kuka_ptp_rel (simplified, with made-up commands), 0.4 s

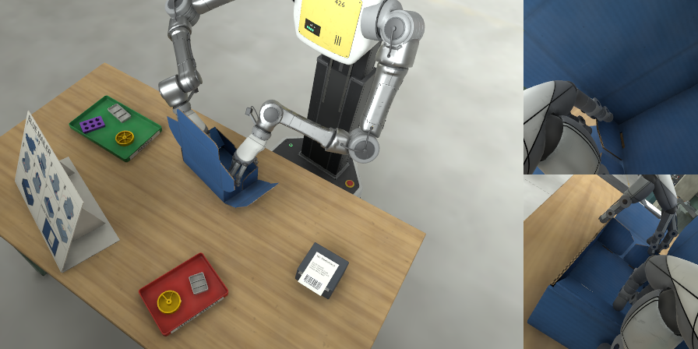R joints 41 53 -58 104 87 -48 -38, 570 -169 849, 1 7 -100, 14 99 7, 25, tips 15 24 122, 16 83 123, 7 47 77, -11 43 71. L joints 26 16 -53 108 -7 -90 63, 572 31 876, 8 1 -100, -100 -3 -8, 104, tips 9 12 133, 25 -109 136, 7 -126 131, -11 -106 131. Torso joints 799. Base. Camera 1223 614 2052, -47 -36 -81, -65 76 4

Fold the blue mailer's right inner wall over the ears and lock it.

R: PTP_REL {A1 6.51, A2 -3.09, A3 -7.16, A4 0.97, A5 -12.56, A6 -10.93, A7 14.21}
R: GRIP(19.7)
R: SET_thumb({thumb_x 0.8, thumb_y 4.4, thumb_z 0.4})
L: PTP_REL {A1 -0.05, A2 0.03, A3 -0.01, A4 0.11, A5 -0.05, A6 -0.03, A7 0.01}
L: GRIP(98.3)
